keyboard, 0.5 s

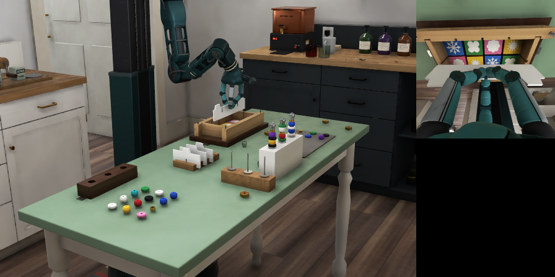R 81 522 2092, -9 99 6, -91 -5 -42, 0, tips 0 -6 151, 6 4 152, -10 6 153. Base. Camera 644, -1 30 95, 100 2 0

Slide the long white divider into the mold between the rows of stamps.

> a2 f6 w3 q1 z10
